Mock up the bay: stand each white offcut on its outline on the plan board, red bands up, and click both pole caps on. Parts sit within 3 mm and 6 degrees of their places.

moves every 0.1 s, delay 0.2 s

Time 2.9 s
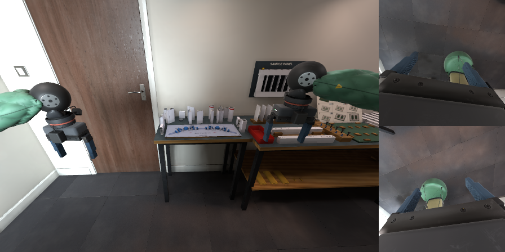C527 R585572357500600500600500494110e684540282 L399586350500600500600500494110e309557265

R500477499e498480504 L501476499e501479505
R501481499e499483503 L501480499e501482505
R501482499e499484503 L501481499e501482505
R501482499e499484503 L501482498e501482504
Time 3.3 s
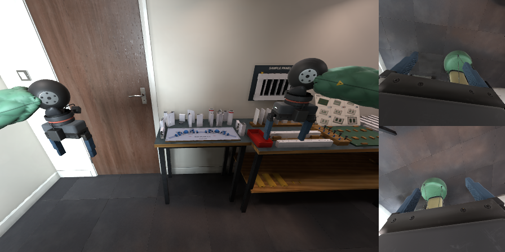C527 R585570357500600500600500494110e684538282 L399584350500600500600500494110e310556265

R501484499e499485503 L500483498e501483504
R501484498e499485504 L500483499e501484504
R501485498e499483503 L501485499e501481504
R501491499e499488503 L501491499e501486504
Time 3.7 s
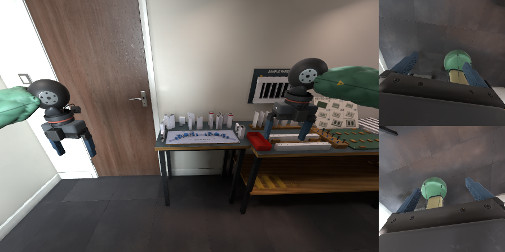C527 R585571357500600500600500494110e684539282 L399584350500600500600500494110e310556265

hold
L501499499
hold
hold
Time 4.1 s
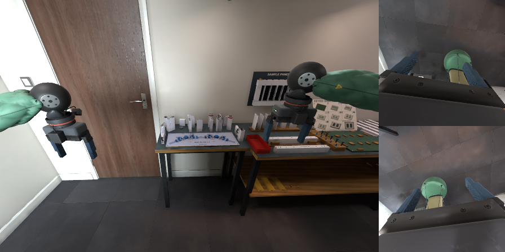C527 R585573357500600500600500494110e684539282 L399586350500600500600500494110e309556265

hold
B501499500
B504497500
B507494501
B510491502
